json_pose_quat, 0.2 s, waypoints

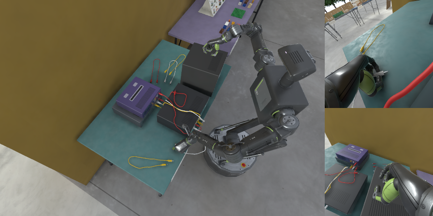R 380 -338 414, 21 37 -91, 87 -50 -1, 11, tips 17 29 106, 17 66 108, 6 44 74, -10 40 66, -21 39 59. L 596 177 -5, 17 -22 -96, -77 -63 1, 1, tips 17 -35 106, 20 -56 107, 7 -44 63, -10 -41 56, -22 -41 51. Base. Camera 700 669 1391, 0 -51 -86, -100 0 0
{"right": {"position": [0.380, -0.338, 0.414], "rotation": [0.112, -0.846, -0.487, -0.187], "gripper": 0.011, "thumb": [0.017, 0.029, 0.106], "index": [0.017, 0.066, 0.108], "middle": [0.006, 0.044, 0.074], "ring": [-0.010, 0.040, 0.066], "little": [-0.021, 0.039, 0.059]}, "left": {"position": [0.596, 0.177, -0.005], "rotation": [0.065, 0.894, -0.424, 0.127], "gripper": 0.001, "thumb": [0.017, -0.035, 0.106], "index": [0.020, -0.056, 0.107], "middle": [0.007, -0.044, 0.063], "ring": [-0.010, -0.041, 0.056], "little": [-0.022, -0.041, 0.051]}, "base": [0.000, 0.000, 0.000]}

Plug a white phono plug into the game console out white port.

{"right": {"position": [0.380, -0.338, 0.413], "gripper": 0.012, "little": [-0.021, 0.040, 0.058]}, "left": {"position": [0.596, 0.177, -0.001], "rotation": [0.065, 0.895, -0.424, 0.126], "gripper": 0.000, "thumb": [0.020, -0.046, 0.100], "index": [0.020, -0.046, 0.102], "middle": [0.007, -0.045, 0.063], "ring": [-0.011, -0.043, 0.056], "little": [-0.021, -0.040, 0.052]}}
